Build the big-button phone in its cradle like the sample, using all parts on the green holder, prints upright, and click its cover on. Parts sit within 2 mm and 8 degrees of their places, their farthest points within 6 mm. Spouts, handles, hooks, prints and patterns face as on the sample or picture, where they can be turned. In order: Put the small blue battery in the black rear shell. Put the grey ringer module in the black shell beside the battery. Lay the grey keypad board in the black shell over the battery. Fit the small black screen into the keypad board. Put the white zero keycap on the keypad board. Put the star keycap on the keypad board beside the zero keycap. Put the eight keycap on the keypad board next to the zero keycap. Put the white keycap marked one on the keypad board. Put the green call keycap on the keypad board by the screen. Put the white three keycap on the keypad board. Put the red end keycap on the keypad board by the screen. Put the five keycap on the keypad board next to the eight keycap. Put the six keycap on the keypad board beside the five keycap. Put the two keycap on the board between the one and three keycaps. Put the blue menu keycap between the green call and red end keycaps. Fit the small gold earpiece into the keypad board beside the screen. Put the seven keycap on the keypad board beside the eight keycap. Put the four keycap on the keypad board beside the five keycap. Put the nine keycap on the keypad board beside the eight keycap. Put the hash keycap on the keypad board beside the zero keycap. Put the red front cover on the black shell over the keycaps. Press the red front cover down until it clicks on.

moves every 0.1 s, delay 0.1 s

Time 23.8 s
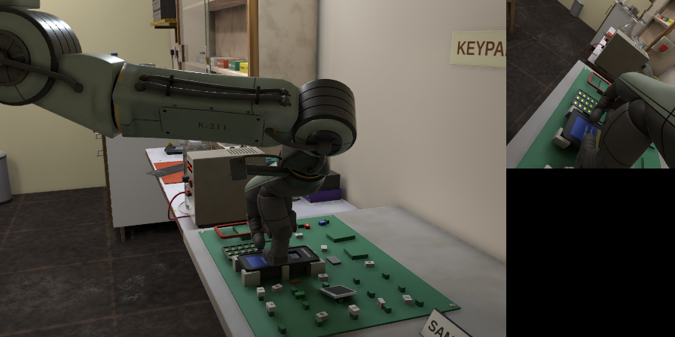C515 R505576416497600504471495596010t522534628i524574630m508552588r487548579e437503389

Rt500504500
Rt500499500i500499500
Rt500501499i500497499m500500498r500500498
Rt500501500i500499500m500501501r500501500
Rt500501500m500501501
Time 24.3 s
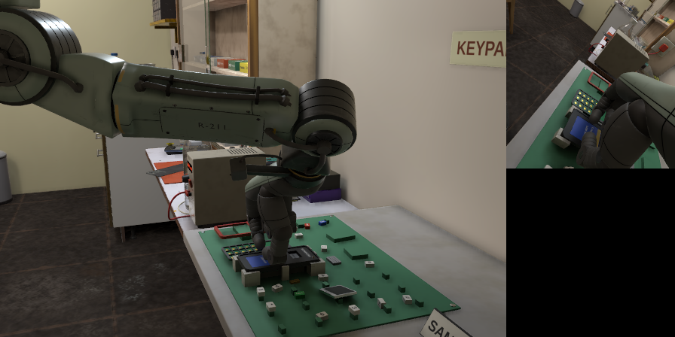C515 R505576416497600504471495596006t522537628i524572630m508552588r487548579e437503389

R501503501500499499500t500503499i500498499m500500498r500500498
R501506502499499497500t500502500i500501500m500500501r500499500
R501507502
R500507501t500500501m500500502
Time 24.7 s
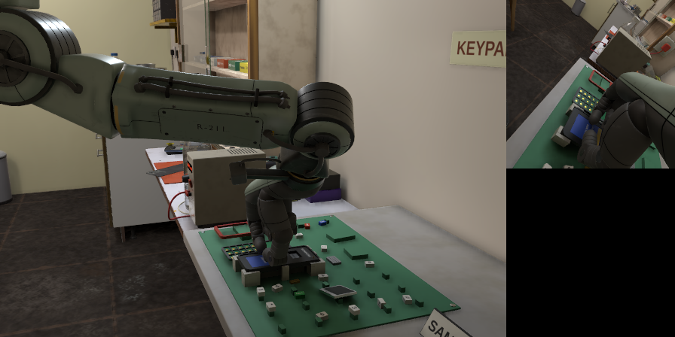C515 R505578417499600503470497595004t522540628i524572630m508552589r487548579e436503390

R500507500
R500507500
hold
hold
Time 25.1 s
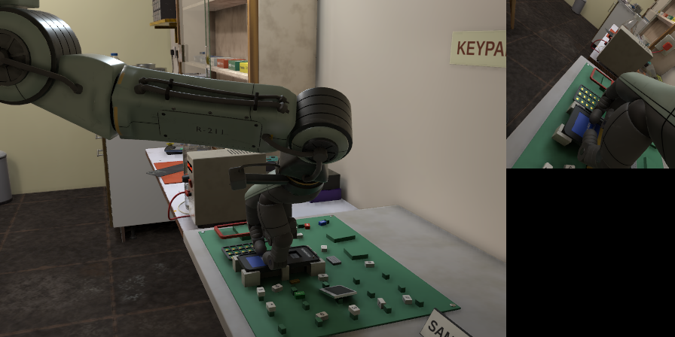C515 R505579417499600503470497595003t522541628i524573629m508552590r487548579e437503390

Rt500498502
Ri499501502
R500504500
R500501500
R500498500t499497502
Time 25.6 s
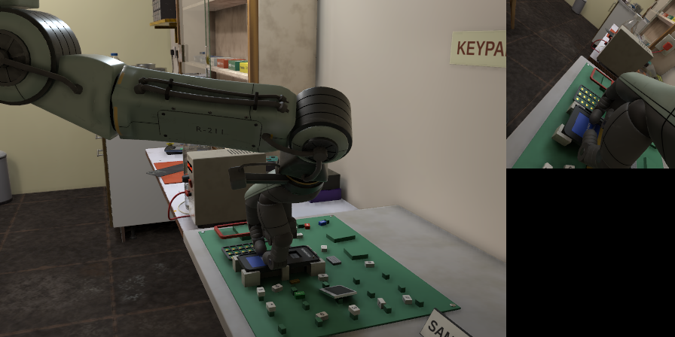C515 R505579417499600503470497595003t522541628i524572630m508552590r487548579e437503390

R500496499i499502502
R499494500
R499493500t500501499i500500499
hold
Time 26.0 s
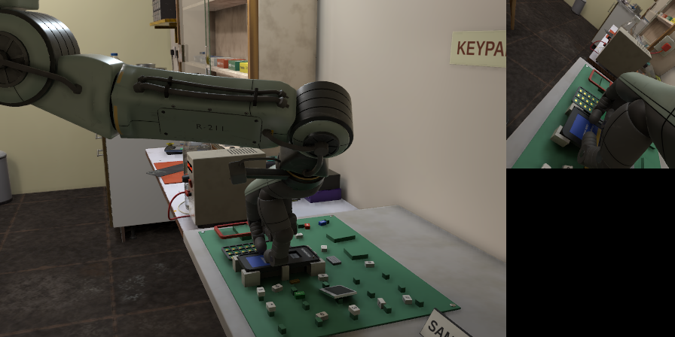C515 R505577417499600503470497595006t522538630i523574632m508552590r487548579e436503390

R500499500i500499499
hold
hold
R506499502t500496500i499504500
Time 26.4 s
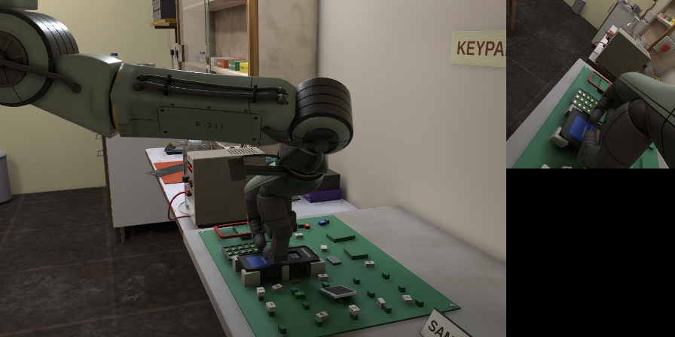C515 R505577417499600503470497595005t522539629i524573631m508552590r487548579e436503390

R513499504t500494500i499506500
R522500507
R530501510501500500500
R537500512502500500500
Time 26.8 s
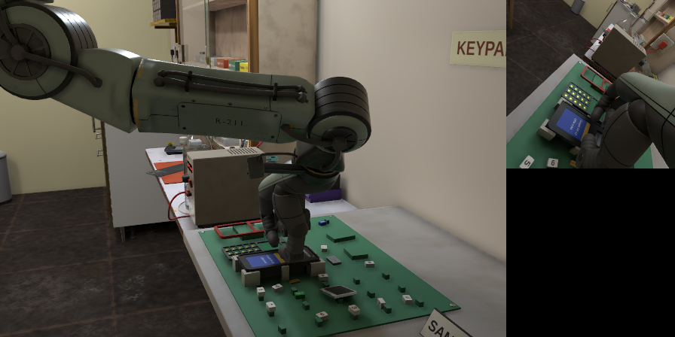C515 R512577419499600503470497595013t522534629i523579631m508552590r487548579e442502390

R541499512
R539499512501500500500
R533500511501500500500
R524503508501501500500
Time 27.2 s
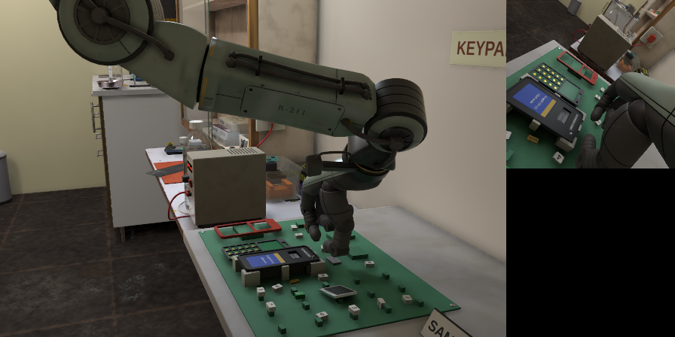C515 R529577425498600505470495595014t522533629i523579631m508552590r487548579e462493392

R515506504
R507505502
hold
hold
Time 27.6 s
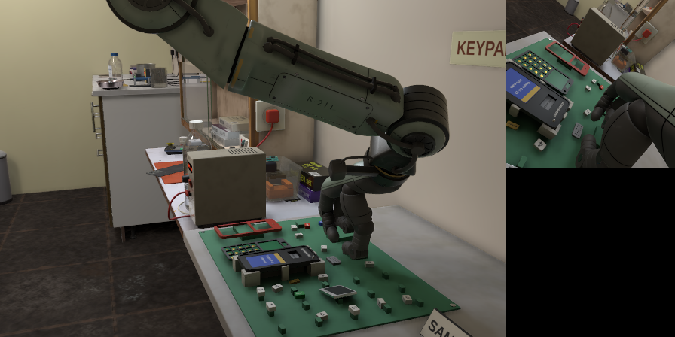C515 R535579426498600506471494595014t522533629i523579631m508552590r487548579e474484393

R496501499
R492504498
R492508498
R495510498
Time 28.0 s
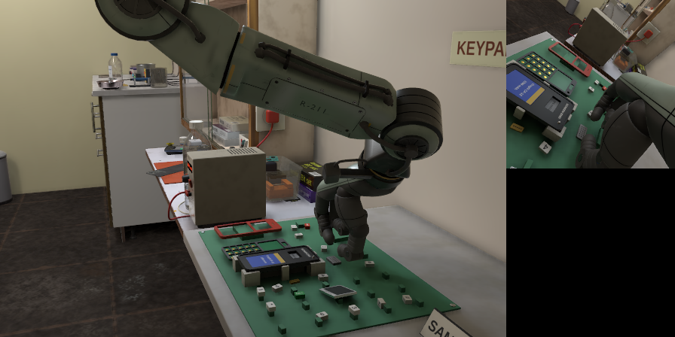C515 R533580426498600506471494595014t522533629i523579631m508552590r487548579e471486392

R497511499501499500500
R499509500
R501505500
hold
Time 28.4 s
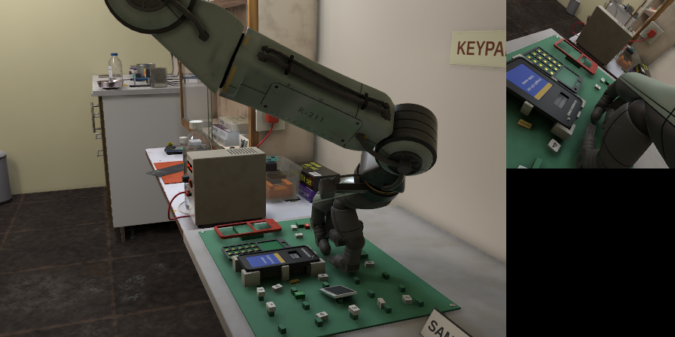C515 R532584426498600507470493595014t522533629i523579631m508552590r487548579e473485392

R500499500
Rt500502500i500498500
Rt501505500i501495500
Ri501495500
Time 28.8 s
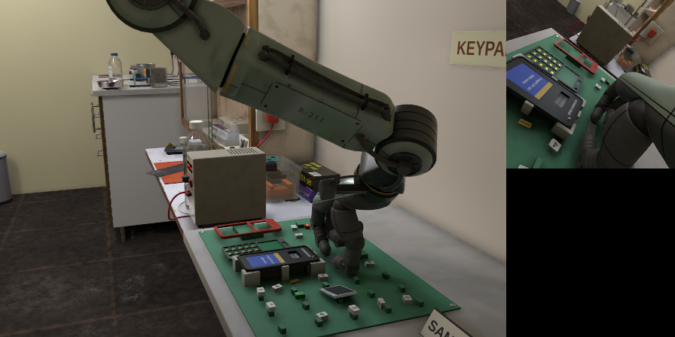C515 R532584426498600507470493595012t522534629i523578631m508552590r487548579e474484392

Rt500503500i501495500
Rt500498500i500499500
Rt500499499i500497498m500500499r500501499
Rt500501498i500497497m500500496r500500497
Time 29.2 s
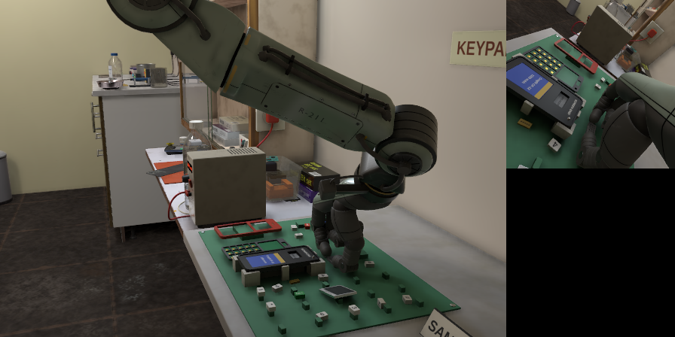C515 R532584426498600506470493595008t522536629i524574631m508552590r487548579e474484392

R500499500t500503498i500496498r500500496
R500497500m500500496
R500495500t500503499m500500496r500500497
R500494500m500500496r500500497
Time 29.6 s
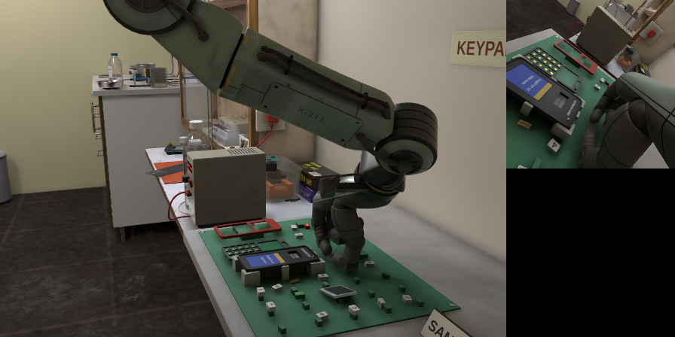C515 R532583426498600507470493595008t522536628i524574630m508552585r487548575e473485392

R499495500m500500496r500500497
R500496500m500500496r500501497
hold
Rm500501498r500501498
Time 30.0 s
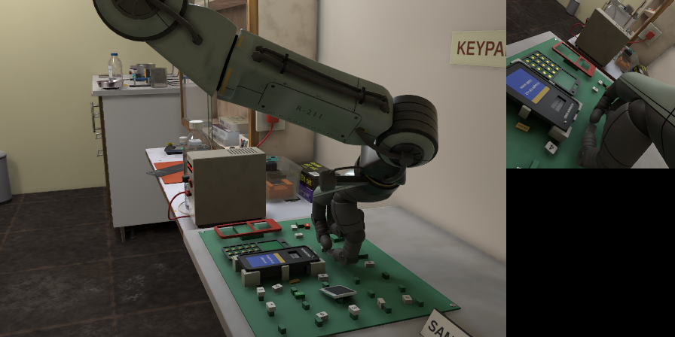C515 R532581426498600506470493595008t522536629i524574630m508552579r487549571e471486392

hold
Ri501496499r500502499
R499499500
R498494499
R494490498
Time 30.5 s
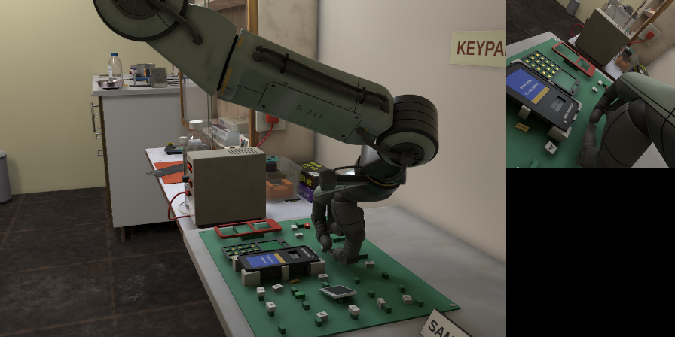C515 R532581426498600507470493595009t522536629i524574631m508553578r487551570e471487392

R484488496499501501500
R476489494499501502500
R470493492499501503500
R470498492499501503500
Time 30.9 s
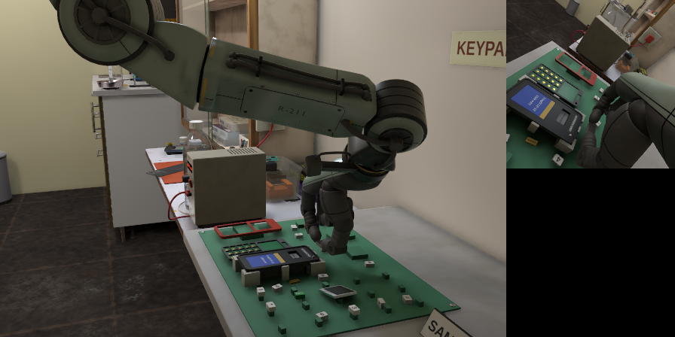C515 R526576424497600506471494595009t522536629i524574631m508553578r487551570e460494391

R478504494499501503500
R488509497500500502500
R496507499
hold
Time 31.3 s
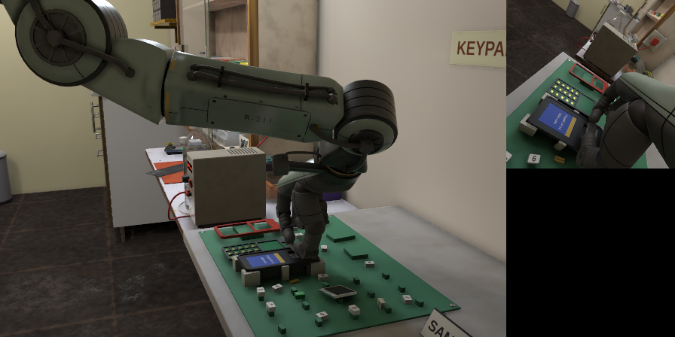C515 R516577421494600505472494596009t522536629i524574631m508553578r487551570e451498391

R500500500
hold
hold
R500501500500501501500
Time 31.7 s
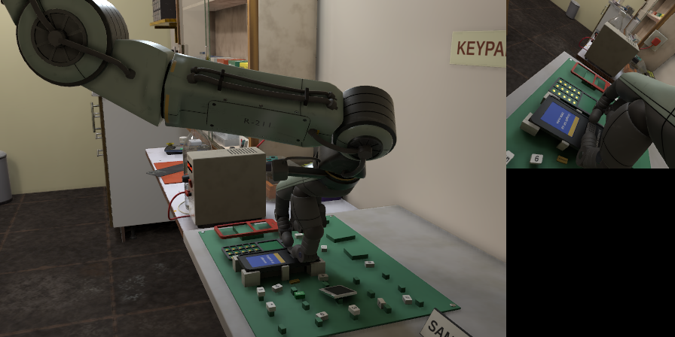C515 R516578421494600505472494596009t522536629i524574631m508553578r487551570e451498390

R501502500
R501502500
R500502500
hold
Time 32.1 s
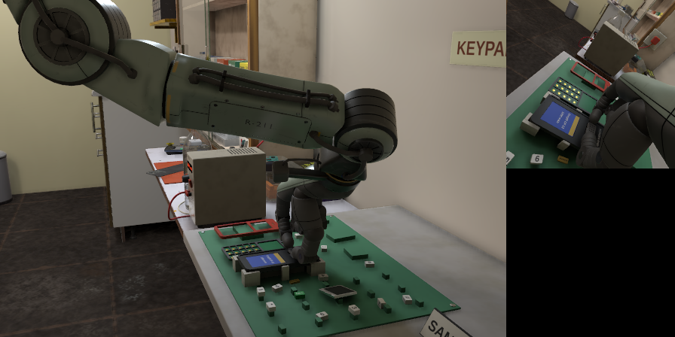C515 R516579421493600505473493596009t522536629i524574631m508553578r487551570e451498390

hold
Rt500501500i500499500
Rt500499500i500501500
hold
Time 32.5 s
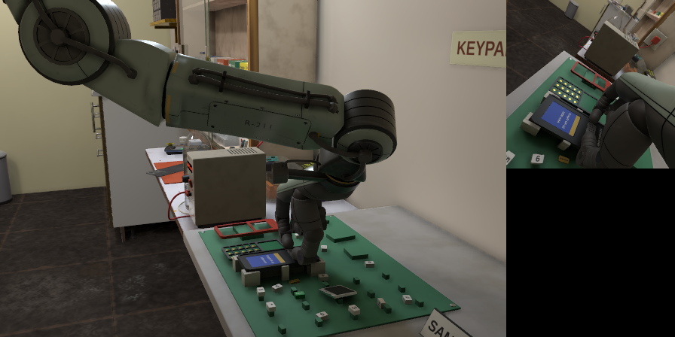C515 R516579421493600505473493596009t522536629i524574631m508553578r487551570e452498390

Rt500498500
Ri500502500
Rt500496500i500503500
Rt500494501i499506500m500499503r500499502
Rm500499507r500498506
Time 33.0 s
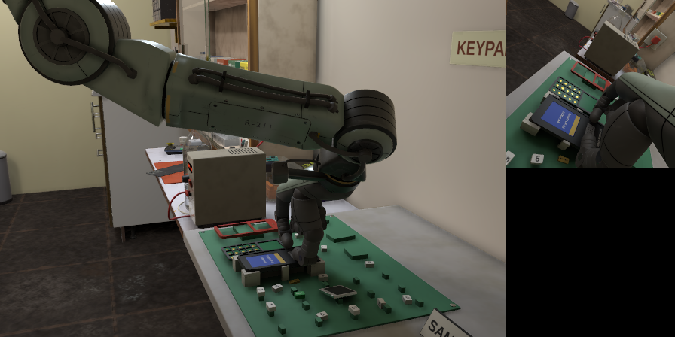C515 R516579421493600505473493596012t522534628i524576631m508553578r487551570e451498390

Rt500495501m500500507r500499506
Rm500500507r500499506
R500500500r500499504
R500499499m500500503r500499503
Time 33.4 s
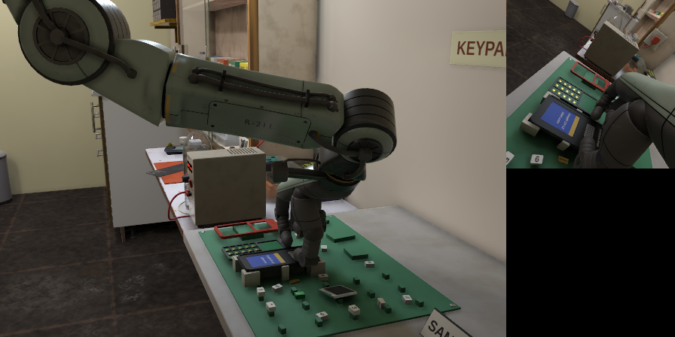C515 R516579421493600505473494596019t522529628i523581631m508552586r487549576e451498390

R500496499
R500494499t500499500m500500501r500500501
R500496500t500502500
Rt500504500
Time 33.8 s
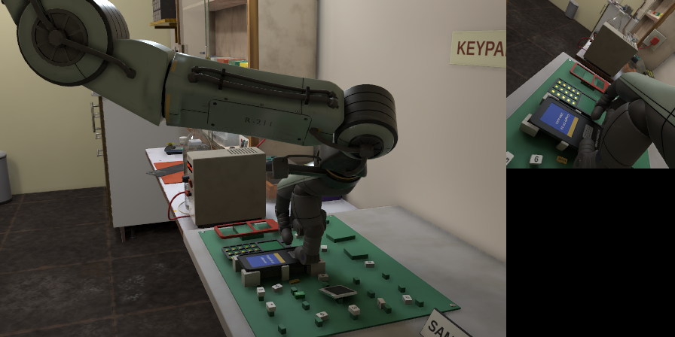C515 R516577421493600505473493596020t522528629i523581631m508552589r487548579e451498390

hold
hold
R499499502500505500500i500498500
R499499503500511500500t500503500i501494500
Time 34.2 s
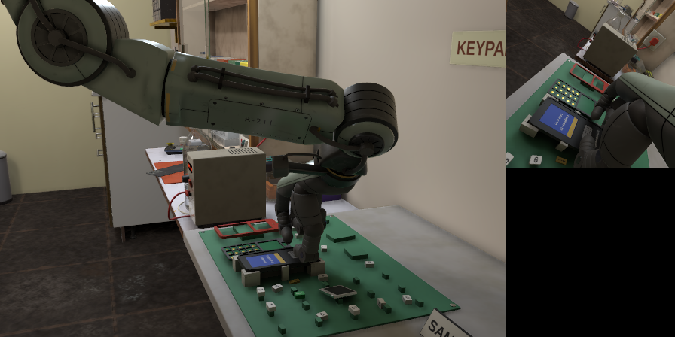C515 R516577421493600505473493596017t522531629i523581631m508552589r487548580e451498390

R498500504500514499500t500504500
R499500506500516499500i501494500
R499500506500517499500t500503500
R499500506500518499500
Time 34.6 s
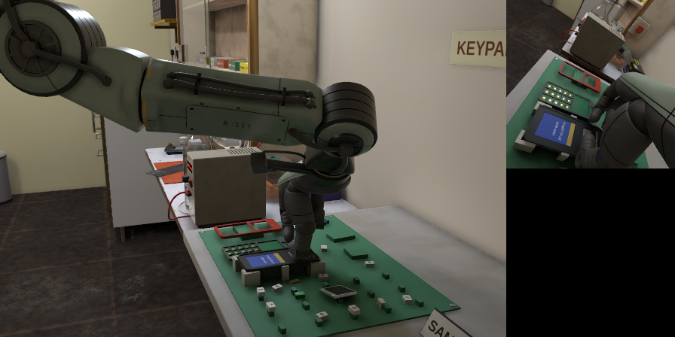C515 R515577423494600506492494600010t523535629i524575631m508552589r487548580e443501390

R499500506500518499500t500503499
R498500506499517499500t500503499
R498500506499517499500t500499499i500499499
R499500506500517499500t500501499i500496498m500500497r500500497
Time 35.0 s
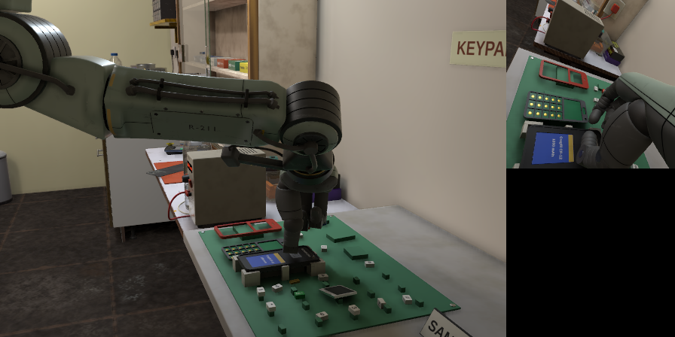C515 R515577426497600506519494598005t523538628i524573631m508552589r487548580e432504391

R499500507500517499500t499501501i499500500m500500501r500500501
R499500507499517499500t500501500i500499500m500500501r500500501
R498500506499517499500t500501501i500502501
R498501506499517499500
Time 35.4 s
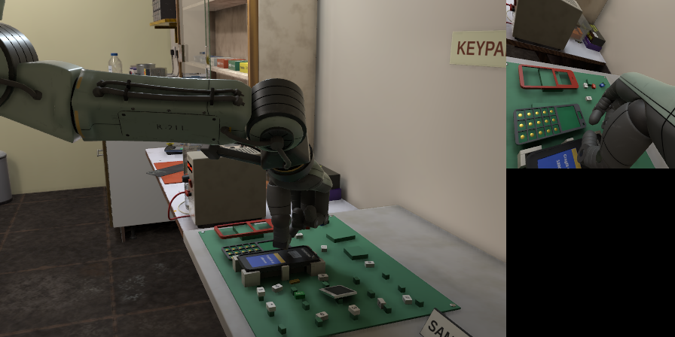C515 R515577429499600506544495590004t522539629i524572630m508552589r487548580e422506391

R499501506499517499500
R499500506499517499500
R499500507500517500500
R499500507500517500500
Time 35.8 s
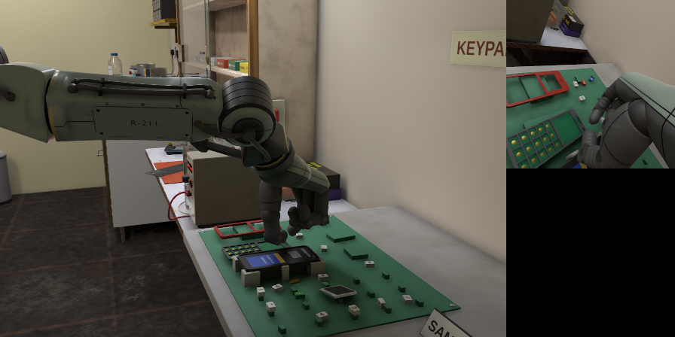C515 R514577431501600504566496575004t522540629i524573631m508552589r487548580e413507391

R499500506499517500500
R499500506499517499500
R498500506499517499500
R499500506499517500500
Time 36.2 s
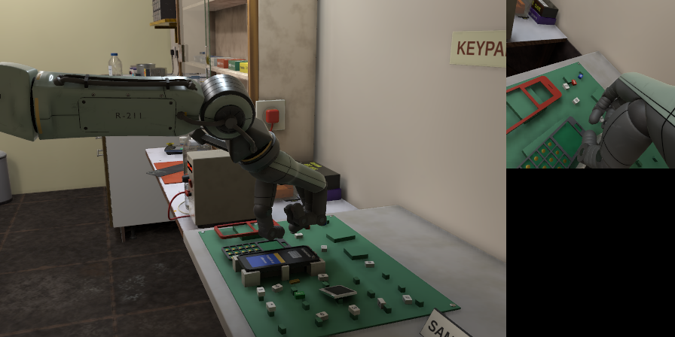C515 R514577434502600503583497555004t522540629i524573631m508552589r487548580e408507390

R500500506499515500500
R500501505500511500500
R500501502500506500500
R499501500
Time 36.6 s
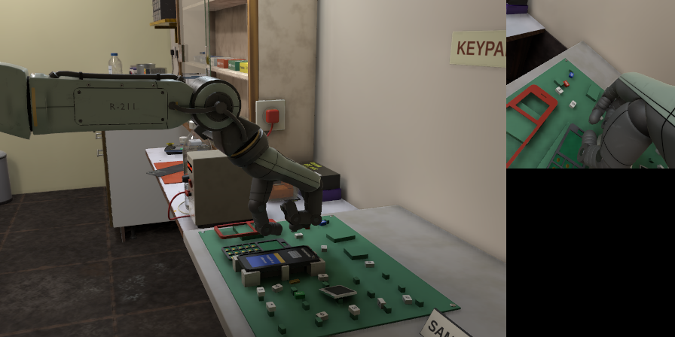C515 R514577436503600501593497536004t522540629i524573631m508552589r487548580e407507389

hold
hold
R500503500
R500507500
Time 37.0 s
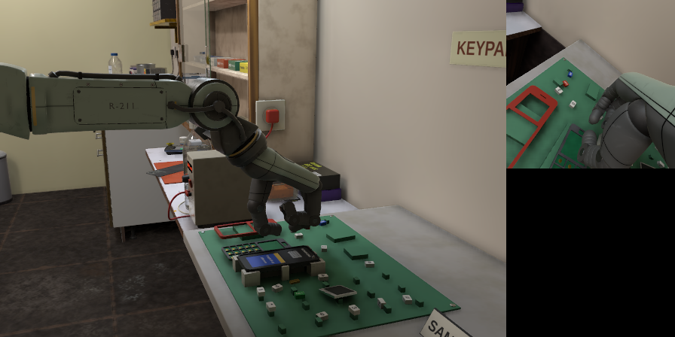C515 R514577436503600501594497534004t522540629i524573631m508552589r487548580e407507389

R500509500
R500509500
R500509500
R500507500
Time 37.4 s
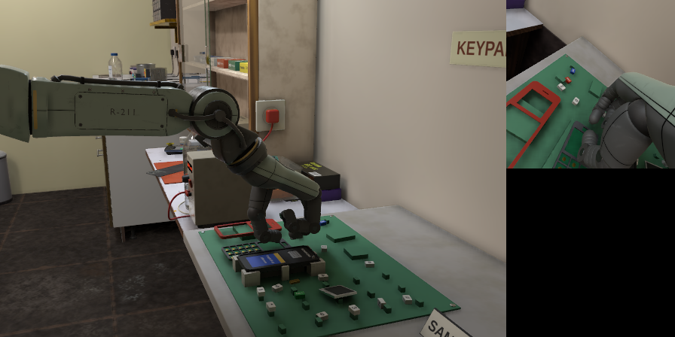C515 R514581436503600501594497534004t522540629i524573631m508552589r487548580e407507389

R500504500
hold
Rt500502500i500498500
Rt500505500i500495500
hold
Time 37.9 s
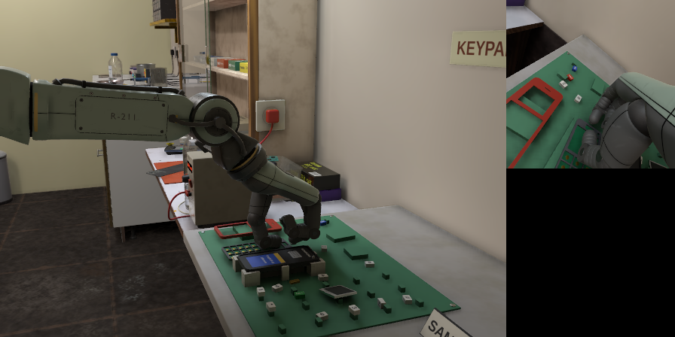C515 R514582436503600501594497534003t522540629i524572631m508552589r487548580e408507390

Rt500504500i501495500
Rt500499500i500498499
Rt500502498i501496497m500500498r500500498
Rt500505497i501494496m500500496r500500496
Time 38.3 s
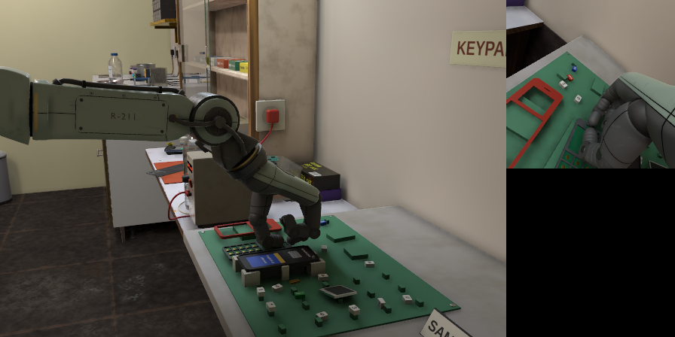C515 R514582436503600501594497534000t522543629i524569632m508552589r487548580e408507390

hold
Rt501507497i501493497m500500496r500500496
R500499500m500500496r500500497
R500497500m500500496r500500497
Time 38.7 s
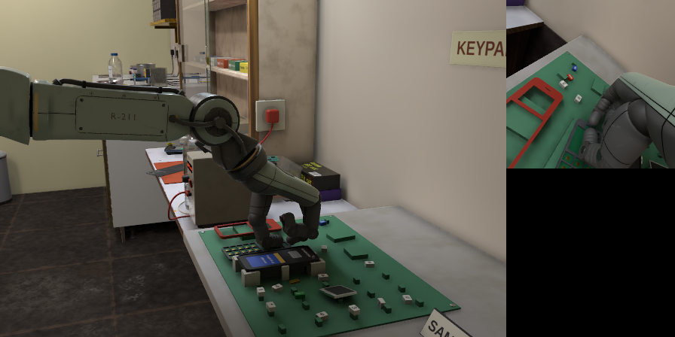C515 R514583436503600501594497534000t522543628i524569631m508552585r487549575e408507390

R500495500m500500496r500501497
R500494500
R500495500m500500496r500501497
R500496500
